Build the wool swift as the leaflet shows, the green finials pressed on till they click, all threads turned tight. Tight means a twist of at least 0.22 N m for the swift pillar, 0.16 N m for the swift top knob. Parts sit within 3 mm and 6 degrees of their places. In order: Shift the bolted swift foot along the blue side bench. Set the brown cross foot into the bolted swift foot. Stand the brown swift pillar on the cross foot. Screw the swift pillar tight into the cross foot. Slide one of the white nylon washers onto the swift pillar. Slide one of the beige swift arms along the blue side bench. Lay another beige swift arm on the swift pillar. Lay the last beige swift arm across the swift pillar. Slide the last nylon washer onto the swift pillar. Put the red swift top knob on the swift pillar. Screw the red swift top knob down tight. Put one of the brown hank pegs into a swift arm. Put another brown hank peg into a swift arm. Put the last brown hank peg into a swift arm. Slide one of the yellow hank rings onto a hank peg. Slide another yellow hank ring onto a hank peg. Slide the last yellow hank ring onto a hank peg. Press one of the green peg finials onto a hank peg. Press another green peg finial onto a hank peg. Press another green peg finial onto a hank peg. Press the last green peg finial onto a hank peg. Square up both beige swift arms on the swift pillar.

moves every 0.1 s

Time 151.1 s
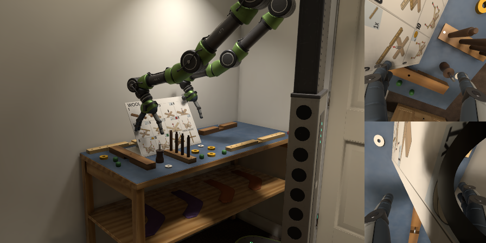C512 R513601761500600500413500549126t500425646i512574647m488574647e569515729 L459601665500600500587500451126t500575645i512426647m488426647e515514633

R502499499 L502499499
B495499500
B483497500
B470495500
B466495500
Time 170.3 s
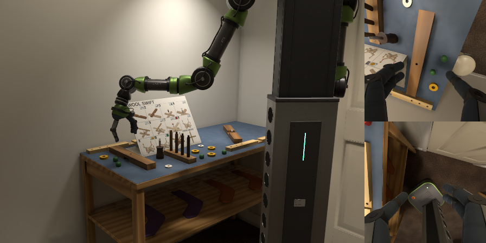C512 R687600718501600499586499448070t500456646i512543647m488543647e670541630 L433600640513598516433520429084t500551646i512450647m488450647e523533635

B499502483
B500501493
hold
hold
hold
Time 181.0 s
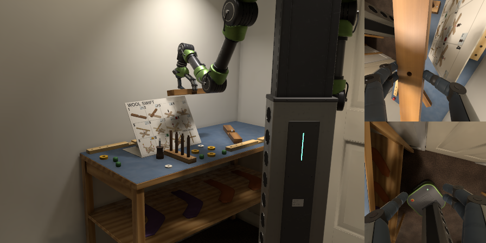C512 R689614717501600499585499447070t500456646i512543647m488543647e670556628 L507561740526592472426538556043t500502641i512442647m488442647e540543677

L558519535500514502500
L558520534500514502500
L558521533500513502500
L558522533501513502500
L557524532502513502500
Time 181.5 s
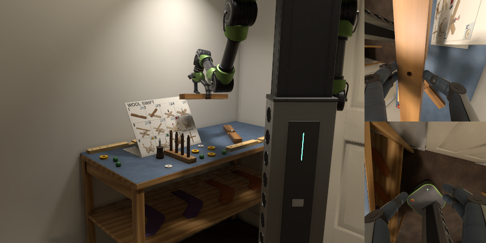C512 R689614717501600499585499447070t500456646i512543647m488543647e670556628 L532571755516593467438536569043t500502641i512442647m488442647e551543681

L557525531502513502500
L556527530502513502500
L556528530503514502500
L555530530504514501500
L554532529505515500500
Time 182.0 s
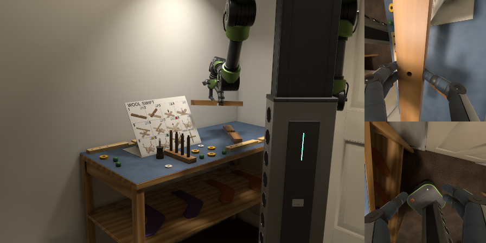C512 R689615717501600499585499447070t500456646i512543647m488543647e670556628 L553583767507594468450532581043t500502640i512442647m488442647e560541685

L552535528506517499500
L549538527507518499500
L546542526508519498500
L543545525508520497500
L538550522509520497500
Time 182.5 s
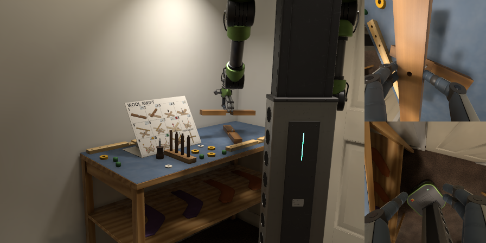C512 R689615717501600499585499447070t500456646i512543647m488543647e670556628 L572599777502597475473525593043t500502640i512442647m488442647e567539688

L533553519509520497500
L525550514509518497500
L518544510507515497500
L510529505505510498500
L504515503
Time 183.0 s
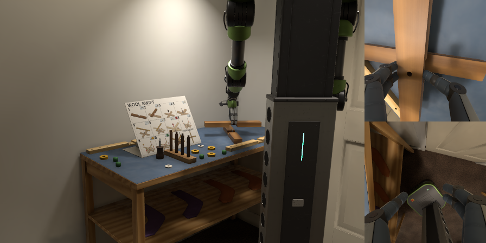C512 R689615717500600499585499447070t500456646i512543647m488543647e670556628 L581616782501599483493517598043t500502640i512442647m488442647e570537691

hold
hold
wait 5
L499498498
hold
hold
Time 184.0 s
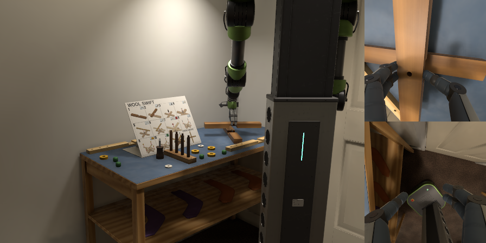C512 R689615717500600499585499447070t500456646i512543647m488543647e670556628 L581618783501599484495516599043t500502640i512442647m488442647e570537691

hold
hold
L499500498499500500500
L499501497498500500500
L499503496497500500500
L499503496497500500500
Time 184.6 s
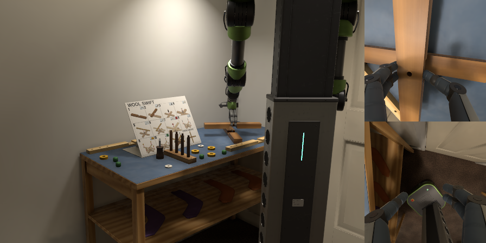C512 R689615717500600499585499447070t500456646i512543647m488543647e670556628 L580619782501598483495517598043t500502640i512442647m488442647e570536692

L499503496497500499500
L498503496497500499500
L498503495
L498503495
L499503495
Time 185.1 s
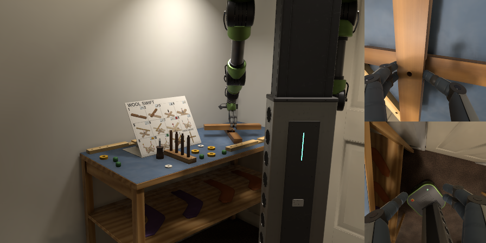C512 R689615717500600499585499447070t500456646i512543647m488543647e670556628 L580621781501598480495520598043t500502640i512442647m488442647e570535693

L499503495
L499503495
L498503495
L499504496
L499505497
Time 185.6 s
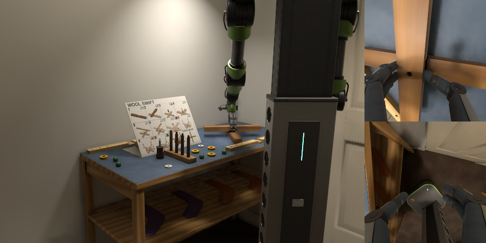C512 R689615717500600499585499447070t500456646i512543647m488543647e670556628 L580623779501598480495520598043t500502640i512442647m488442647e570536692

L500506498
L500506499
L500506499
L500506499
L500505499
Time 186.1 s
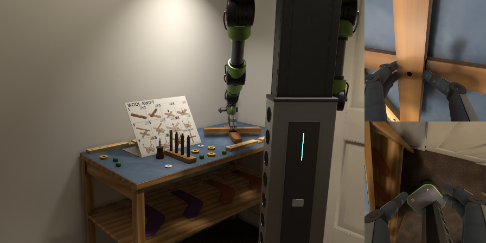C512 R689615717500600499585499447070t500456646i512543647m488543647e670556628 L580626779501598480495520598043t500502640i512442647m488442647e570535694

L499505499
L499505499
L499507498
L499509498
L500498498
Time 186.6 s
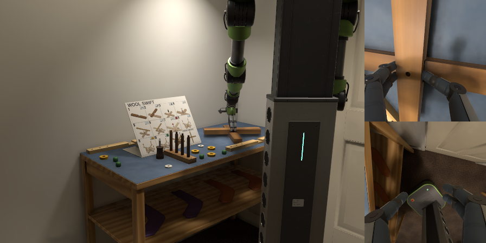C512 R689614717500600499585499447070t500456646i512543647m488543647e670556628 L580627780501598480495520598043t500500638i512440647m488440647e570533696

hold
Lt500479486i500530501m500530501
hold
hold
hold
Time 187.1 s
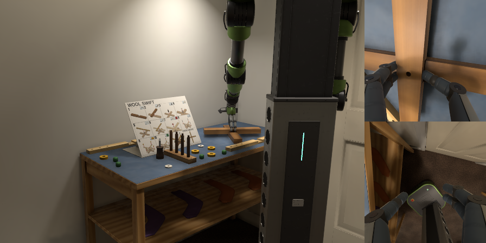C512 R689615717500600499585499447070t500456646i512543647m488543647e670556628 L580627780501598480495520598043t500501639i512441647m488441647e570534695

L500499497500499500500t500487492i500516501m500516501
L499499498t500498499i500501500m500501500
Lt500501500i500498500m500498500
L499496499500501500500t500502500i500497500m500497500
L498482500500500500500t500503500i500497501m500497501
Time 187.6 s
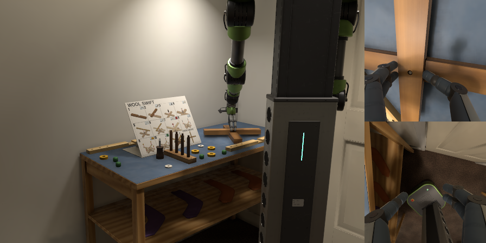C512 R689615717500600499585499447070t500456646i512543647m488543647e670556628 L580626780501598480494520598049t500504640i512437647m488437647e570534694

L496464501500498500500t500513502i500494500m500494500
L486448500500492500500t500534505i500490500m500490500
L475438498500486500500t500549505
L463437493500481501500t500553504
L453440490501479501500t500539501i500499500
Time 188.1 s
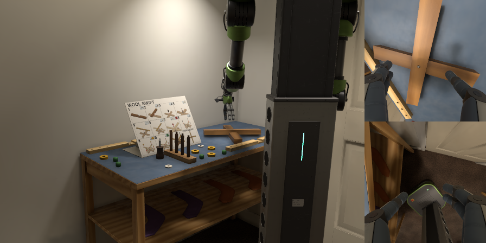C512 R689615717500600499585499447070t500456646i512543647m488543647e670556628 L572606780504598481480519596114t500558647i512427647m488427647e567539688

L445445487501479501500
L441450485501479501500t500510498m500499499
L438454484501479501500t500504499
L437456483501479501500
L436458481501479501500
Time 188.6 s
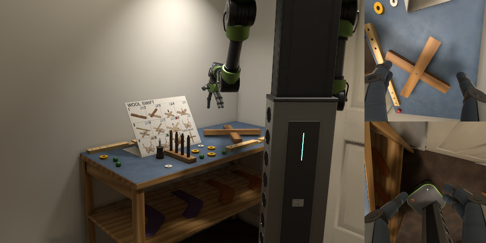C512 R689615717500600499585499447070t500456646i512543647m488543647e670556628 L549588775508599485454517587126t500574645i512427647m488426646e560543683

L435459479501480501500
L435461478501480501500
L435461476502480501500
L435463474502479501500
L435464471502479501500
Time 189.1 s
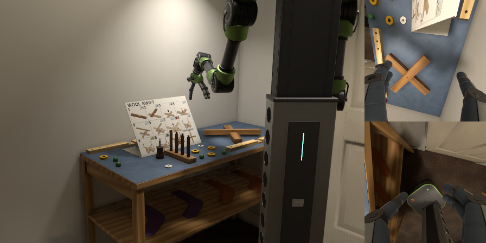C512 R689615717500600499585499447070t500456646i512543647m488543647e670556628 L523573767511599490432515571126t500574645i512427647m488426646e551543681

L437466466502479501500i500501499m500502500
L439469462502478502500
L445474457502477503500
L451478453501475504500
L462483450501474505500
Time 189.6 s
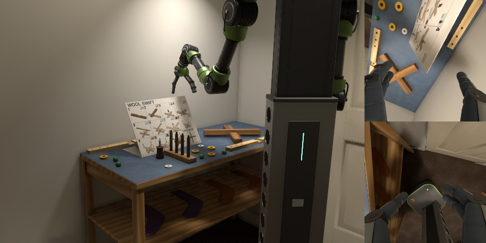C512 R689614717501600499585499447070t500456646i512543647m488543647e670556628 L501562752510599497413511547126t500574645i512428646m488428646e543544677

L471486447500474506500
L482489445499474506500
L488491443498474506500
L491495437498474504500
L491500432498473502500
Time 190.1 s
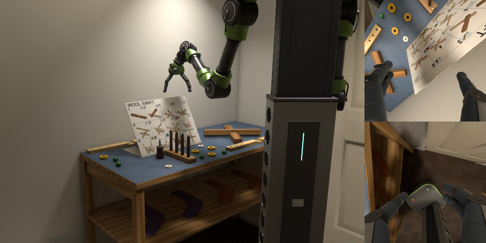C512 R689614717501600499585499447070t500456646i512543647m488543647e670556628 L493559733504600499402504518126t500574645i512428646m488428646e544548667

L489506428498473501500
L488512428498473500500
L487517428499473500500
L486520429499473501500
L486523430499473501500
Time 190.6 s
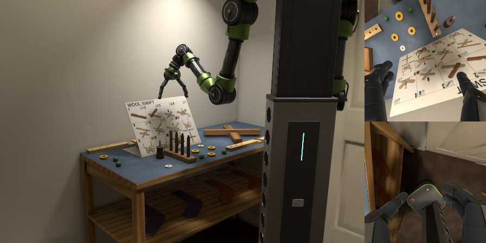C512 R689614717501600499585499447070t500456646i512543647m488543647e670556628 L487564703504600499403504478126t500574645i512428646m488428646e548553652

L485526431499473501500
L485528433499474501500
L485530434499474501500
L485532435499473501500
L486533437499473501500
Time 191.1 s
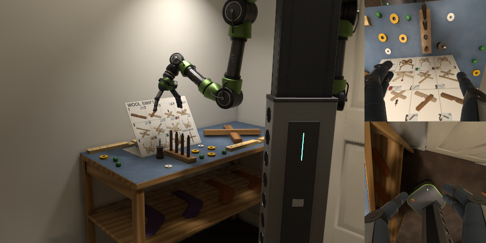C512 R689614717500600499585499447070t500456646i512543647m488543647e670556628 L481574680504600500415503448126t500574645i512428646m488428646e555556640

L486535439499473501500
L486536441499473502500
L487538444499473502500
L488540448499473502500
L490542454499474502500
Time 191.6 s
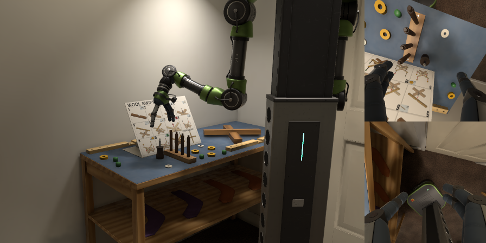C512 R689614717500600499585499447070t500456646i512543647m488543647e670556628 L475589658502600500439502421126t500574645i512428646m488428646e560556635

L492543460499475502500
L494540469499478502500
L496534477499481501500
L498523486
L499512493500493501500
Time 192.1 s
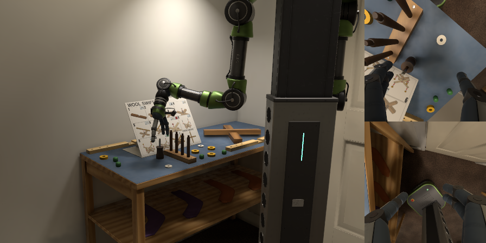C512 R689614717501600499585499447070t500456646i512543647m488543647e670556628 L473604646501600500465500406126t500574645i512428646m488428646e560556635

hold
hold
L501500499500500500500
hold
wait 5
L500488506501506500500t500491500i500509500m500509500
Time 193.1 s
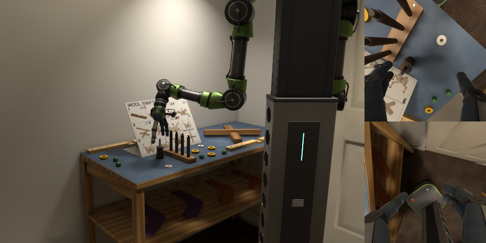C512 R689614717501600499585499447070t500456646i512543647m488543647e670556628 L473605646500600500466500406126t500573645i512428646m488428646e560556635

L499476513502512500500t500488500i500513500m500513500
L500464524502519500500t500489500i500512500m500512500
L502457532502523500500t500489500i500512500m500512500
L505456541501525501500t500489500i500512500m500512500
L508457548500526502500t500489500i500512500m500512500
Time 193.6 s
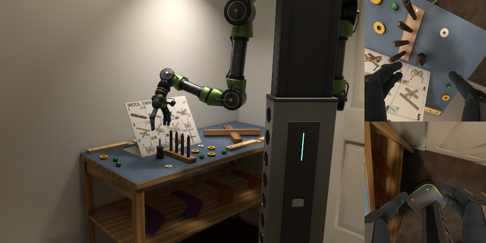C512 R689614717501600499585499447070t500456646i512543647m488543647e670556628 L473591657500600502443501418089t500555646i512448646m488448647e559556635

L510460554499526503500t500491500i500505500m500505500
L513462558499526503500t500496500i500504500m500504500
L514464561499526503500t500500499i500501500m500501500
L516466563499526503500t500494500i500507500m500506500
L516468565500526503500t500498500i500501500m500501500
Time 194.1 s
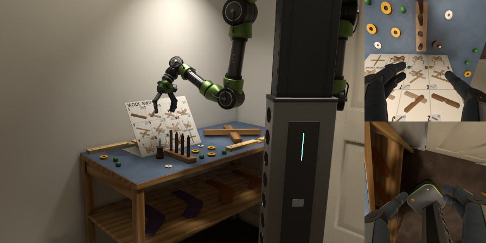C512 R689614717501600499585499447070t500456646i512543647m488543647e670556628 L478577680496600500418497443075t500547645i512455646m488455647e556556639

L518470565500526503500t500493500i500506500m500506500
L519472566500526504500t500501500i500498500m500499500
L520474566500526504500
L521476566499526504500m500497500
L522478567499526504500
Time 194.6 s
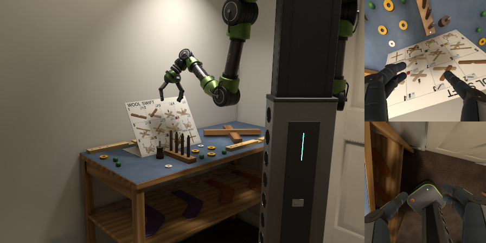C512 R689614717501600499585499447070t500456646i512543647m488543647e670556628 L486566706491600501404491474075t500547646i512454646m488455647e552555648

L523482567499526505500
L525486567499526505500
L526491564499526504500
L527497562500526502500
L528504559500526500500
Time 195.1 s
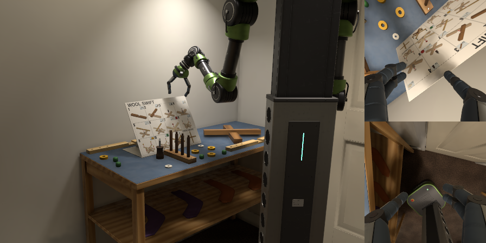C512 R689615717501600499585499447070t500456646i512543647m488543647e670556628 L495562732486599503401486509076t500547646i512454646m488454647e551552659

L530511556499526498500
L535518554499526496500
L540523551498526495500
L546527548498526495500
L550530543498526495500
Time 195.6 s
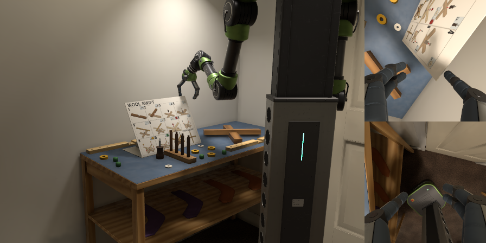C512 R689614717501600499585499447070t500456646i512543647m488543647e670556628 L510570752492600504410491543076t500547646i512454646m488454647e552550666

L556531538498525496500
L560531533499524497500
L563530527499523497500
L566530523499523498500
L568529519499523498500
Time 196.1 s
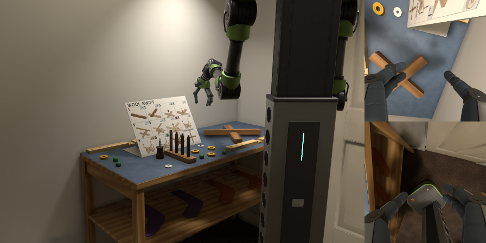C512 R689614717501600499585499447070t500456646i512543647m488543647e670556628 L534583764497600502428496570076t500547646i512454646m488454647e558550668

L569528516499523498500
L570527513500522498500
L570528512500522499500
L570528510500522499500
L570529509499522499500
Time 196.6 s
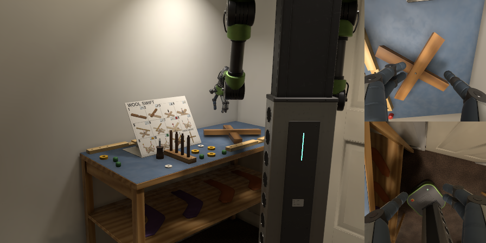C512 R689615717501600499585499447070t500456646i512543647m488543647e670556628 L562594770499600502452498588076t500547646i512454646m488454647e564550668

L569532509499522499500
L567535508499523499500
L563540507499524499500
L557544505500524499500
L545543504500521499500
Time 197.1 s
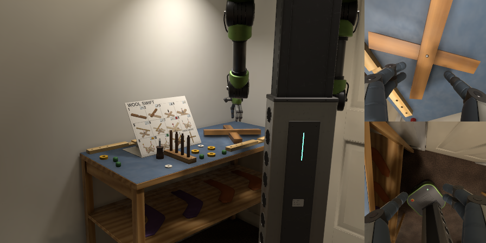C512 R689615717500600499585499447070t500456646i512543647m488543647e670556628 L587609772499600500482500598076t500547646i512454646m488454647e570549671

L533539502500518499500
L519527501500512499500
hold
hold
L500501499
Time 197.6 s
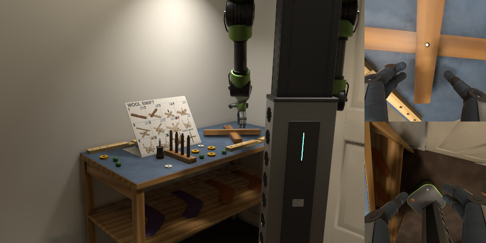C512 R689615717500600499585499447070t500456646i512543647m488543647e670556628 L593617773500600500495500600076t500547646i512454646m488454647e573547673

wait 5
L499499499
hold
hold
L499513498500499500500t500495500i500505500m500505500
L499525497
L499531498t500495500i500505500m500505500
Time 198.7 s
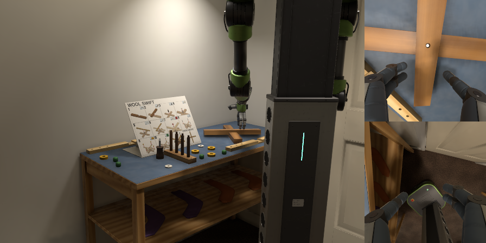C512 R689615717500600499585499447070t500456646i512543647m488543647e670556628 L593620773500600500494500600070t500544646i512457646m488457647e573547673

L499528498t500495500i500505500m500505500
L499519498t500495500i500505500m500505500
Lt500495500i500505500m500505500
Lt500495500i500505500m500505500
L500500499t500495500i500505500m500505500
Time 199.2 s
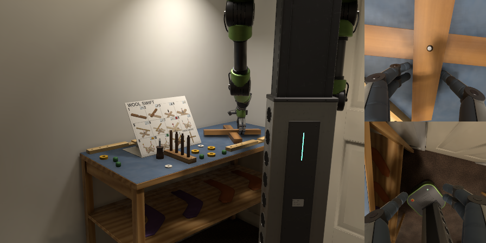C512 R689615717500600499585499447070t500456646i512543647m488543647e670556628 L593628773500600500494500600056t500537646i512464646m488464647e573546675

Lt500495500i500505500m500505500
Lt500495500i500505500m500505500
Lt500500499i500505500m500505500
Lt500501500i500505500m500501500
Lt500486497i500509498m500509498
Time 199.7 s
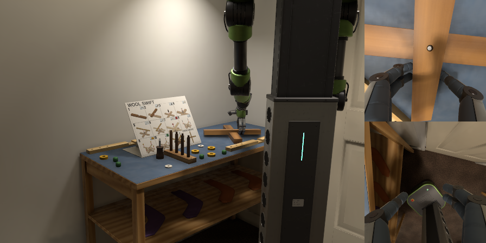C512 R689615717500600499585499447070t500456646i512543647m488543647e670556628 L593628772500600500494500600049t500535645i512469647m488469647e573546675

Lt500472491i500518495m500518495
Lt500463484i500526491m500527491
Lt500465485
Li500528491m500528491
L499498498502500500500
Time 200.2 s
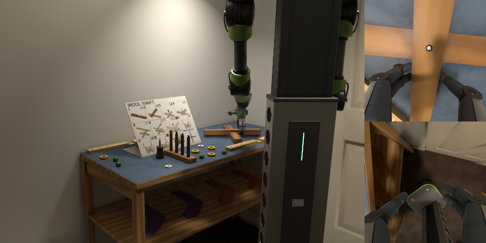C512 R689615717500600499585499447070t500456646i512543647m488543647e670556628 L593628773500600500494500600044t500530644i512469646m488469646e573546675

L499498498503500500500
L499498498504500500500
L500498498504500500500
L500498498505500500500
L500498499506500500500
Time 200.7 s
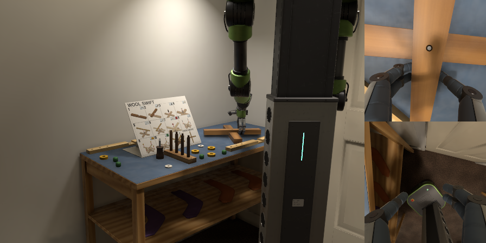C512 R689615717500600499585499447070t500456646i512543647m488543647e670556628 L593628773500600504494496600044t500530644i512470646m488469646e573547673

L500499499506500500500
L500501499506500500500
L500503498
L499505498503500500500
L500505499
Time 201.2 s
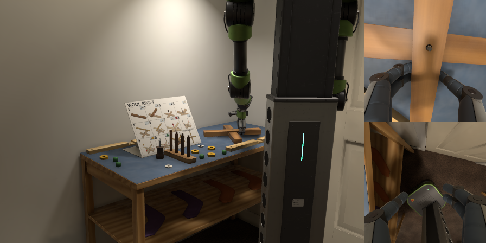C512 R689615717500600499585499447070t500456646i512543647m488543647e670556628 L593629772500599510494490599044t500530644i512469647m488469646e572549670

L500504499
L500504499
L500504499
L499504499
L499504499
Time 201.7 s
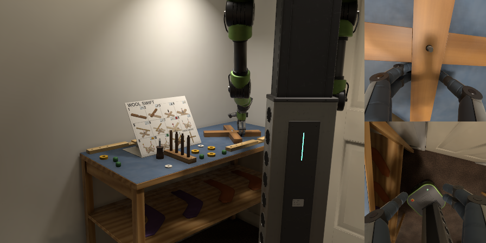C512 R689615717500600499585499447070t500456646i512543647m488543647e670556628 L593631773500599511494489599044t500530644i512469647m488469646e572549670

hold
hold
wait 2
L499502498500499500500t500483495i500515496m500515496
L499501498t500500501i500501500m500501500
Lt500501500i500499500m500499500
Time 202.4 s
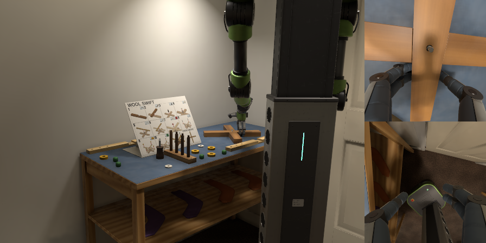C512 R689615717500600499585499447070t500456646i512543647m488543647e670556628 L593631773500599511494489599046t500532644i512469646m488469646e572548671

L500499498501501500500t500502500i500497500m500497500
L500486498t500502499i500496500m500496500
L499469497500500500500t500507500i500491500m500492500
L493452493499493499500t500511500i500490500m500490500
L486444485499484498500t500509501
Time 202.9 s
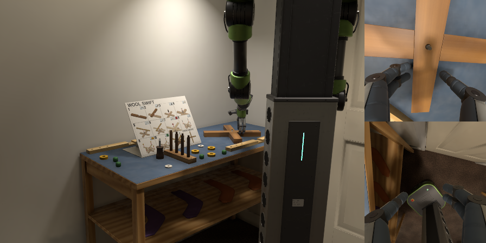C512 R689615717500600499585499447070t500456646i512543647m488543647e670556628 L593624772500599511493489599061t500539645i512461647m488461647e571550668

L475448473498476498500t500505501m500496500
L465455463498470497500
L457465455497468497500
L452473451497468497500
L450479448497469497500
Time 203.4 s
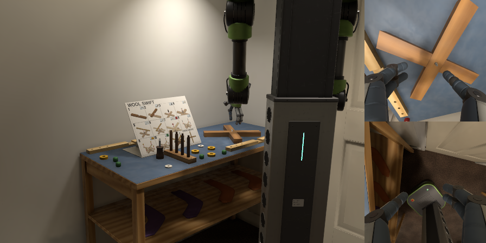C512 R689615717500600499585499447070t500456646i512543647m488543647e670556628 L580608759501600509458492590070t500544646i512457646m488457646e567554654

L449483447498469498500
L448485446498470498500
L448487446498470498500
L449488446497471498500
L449489446497471498500
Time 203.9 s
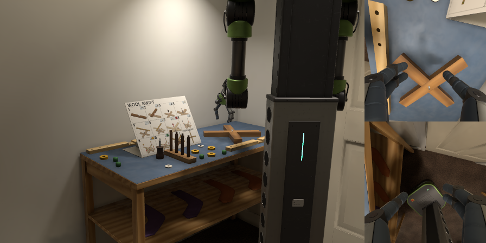C512 R689615717500600499585499447070t500456646i512543647m488543647e670556628 L560602739501600507426497567070t500544646i512457646m488457646e563556639

L449490445497471499500
L449490445498471499500
L449490445498471499500
L449490445498471499500
L450490445498471499500
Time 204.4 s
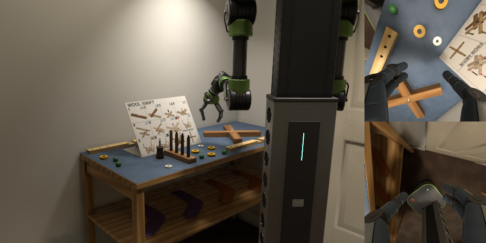C512 R689615717500600499585499447070t500456646i512543647m488543647e670556628 L540598719502600505406500534070t500544646i512457646m488457646e563556626

L450491444498471499500
L450491444498470499500
L450491444498470499500
L450491444498470500500
L450491444498470500500
